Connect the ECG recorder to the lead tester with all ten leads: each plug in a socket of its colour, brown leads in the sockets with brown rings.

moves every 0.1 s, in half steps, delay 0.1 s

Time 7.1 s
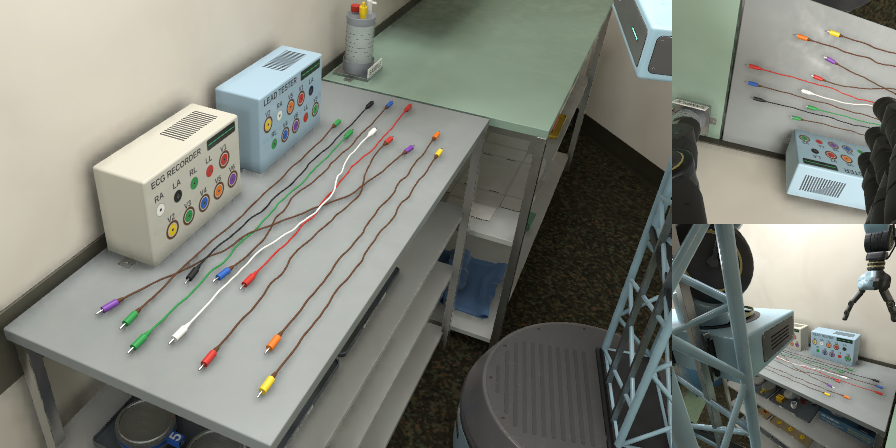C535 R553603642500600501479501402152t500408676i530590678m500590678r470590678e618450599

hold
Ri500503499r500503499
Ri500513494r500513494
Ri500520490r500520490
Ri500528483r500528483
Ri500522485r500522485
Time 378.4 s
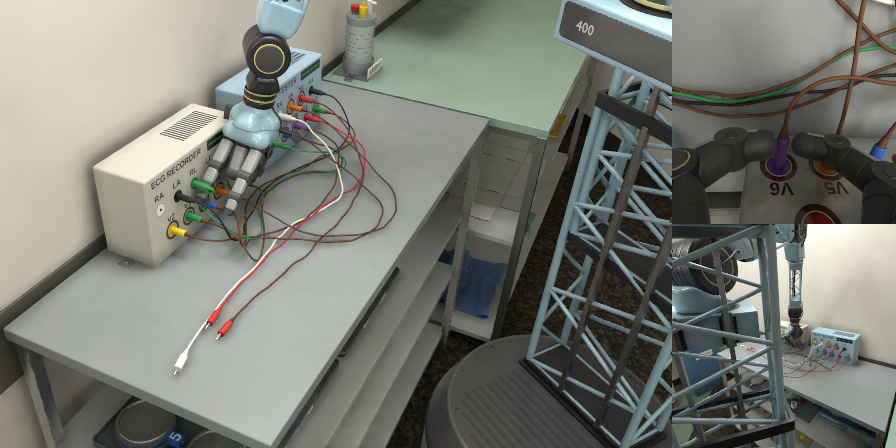C535 R467684546483598495465489407014t500481658i530625657m500518660r470626656e527512557

R502502500503502506500m500499500
R504506498506498513500t500501500
R508506499506496517500
R507506495506496517500
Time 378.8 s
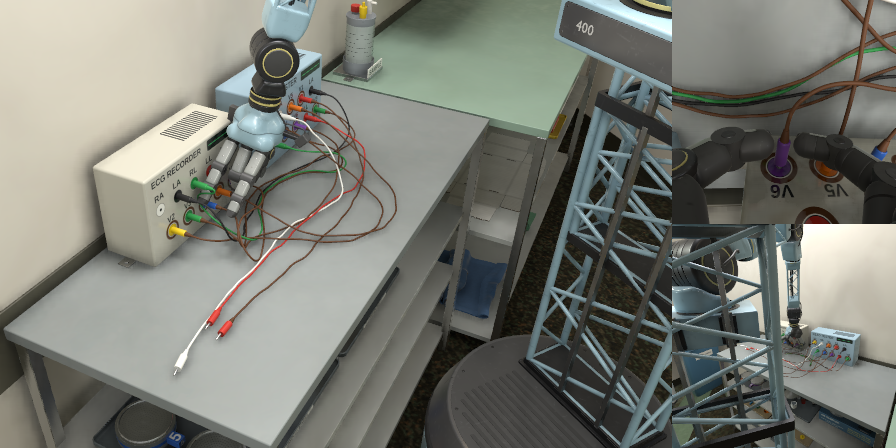C535 R467685546476597497468489406015t500480658i530624657m500518660r470623659e525510550

R506502499505498511500r500501499
hold
Rr500502498
Rr500502498
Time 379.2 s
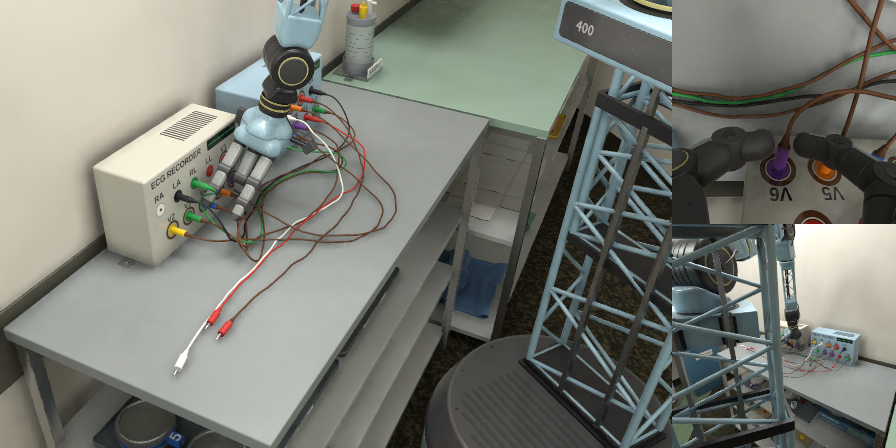C535 R468685546471596499469490405015t500480658i530625657m500518660r470623658e524509543

R500500498t500501500m500499500
Rt500505500m500495500r500501499
hold
Rm500495500
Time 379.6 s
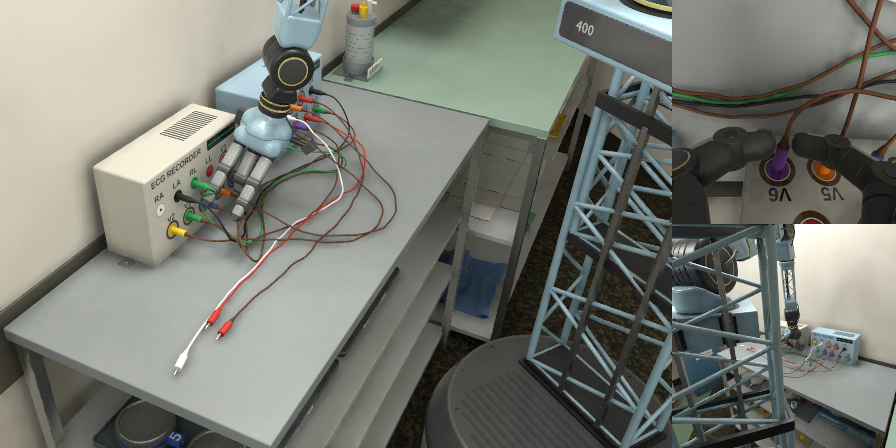C535 R468685546471596499469490405011t500482658i530625657m500516660r470624657e524510543

Rt500504500m500495500
Rm500500501
Rt500507496i500497503m500488493r500497503
Rt500514491i500493506m500476484r500493506
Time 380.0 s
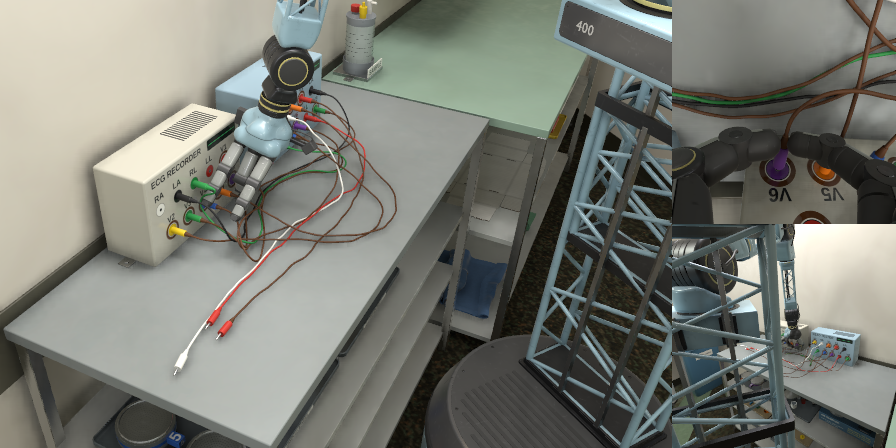C535 R468685546471596499469490405004t500486658i530624657m500513660r470624658e524509543

Rt500520486i500493506m500468476r500493506
Rt500520486i500492506m500468476r500492506
Rt500522484i500492506m500467473r500492506
Ri500492506m500467473r500492506
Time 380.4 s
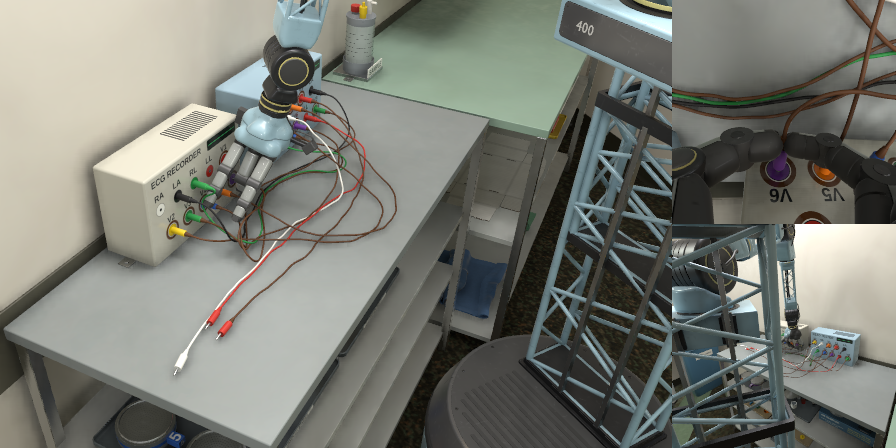C535 R468685546471596499469490406000t500486657i530617663m500510659r470616664e524510543

Rt500523484i500492505m500466473r500492505
Ri500492505r500492505
R494498501i500492505r500492505
R488496502i500492505m500466472r500492505
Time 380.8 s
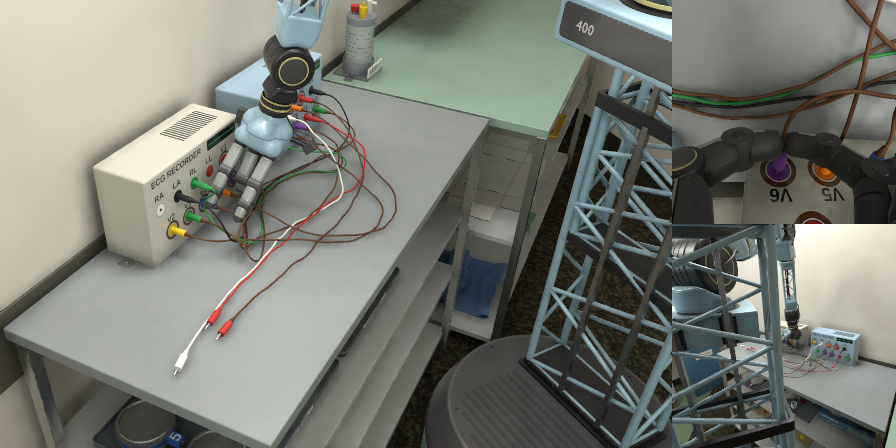C535 R468685546471596499469490405000t500487658i530607670m500510660r470608669e524510544

R482496504i500492505r500492505
R479496507
R477496507
R477496507
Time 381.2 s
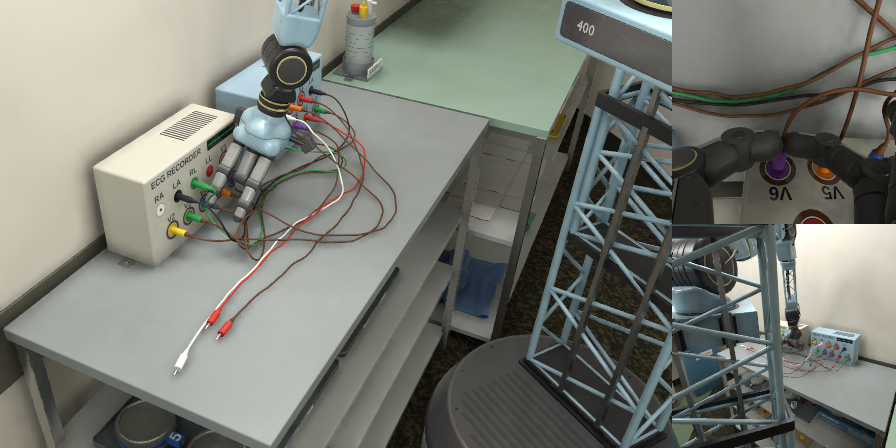C535 R468685546471596499469489405000t500487658i530600674m500510660r470607671e524510545

hold
hold
hold
R490498503t500521485i500502499m500469475r500496502
R496498501t500510492i500512493m500483487r500504497
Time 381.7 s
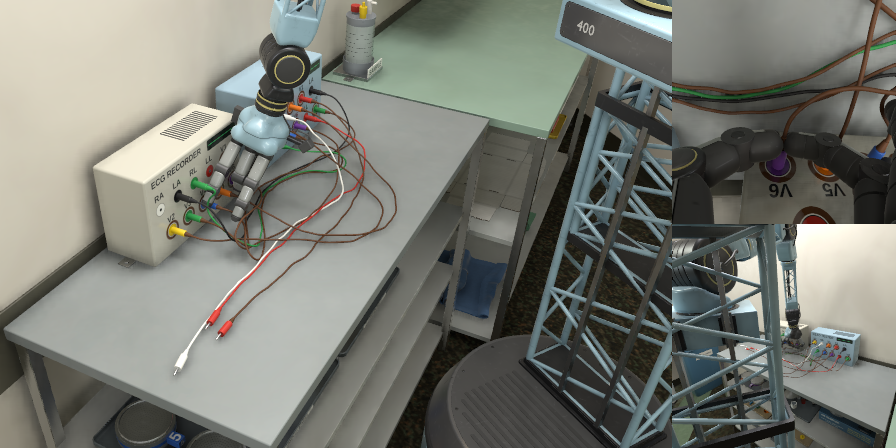C535 R467685546471596499469489406000t500487658i530599675m500510660r470606671e524510546

R498498500t500497499i500516490m500502498r500515489
R500496498t500493500i500521484m500509500r500513491
R502494498t500492501i500517487m500510501r500514489
R502494498t500493501i500511491m500509502
